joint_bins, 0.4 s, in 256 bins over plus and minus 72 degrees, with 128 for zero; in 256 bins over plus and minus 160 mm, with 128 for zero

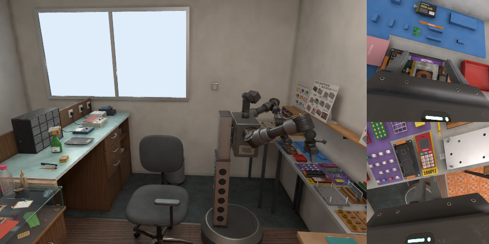R joints 136 43 -124 128 -67 10 -10, 476 -299 1014, 25 0 -97, 0 -100 -1, 13. L joints 110 31 -126 130 -63 -47 5, 554 235 904, 71 0 -71, 1 -100 1, 90. Torso joints 662. Base. Camera -318 -1877 1754, -7 96 -29, 100 7 0

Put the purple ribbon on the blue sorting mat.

128 128 128 128 128 128 128 30 128 120 131 120 128 133 129 195 129 128 128 128
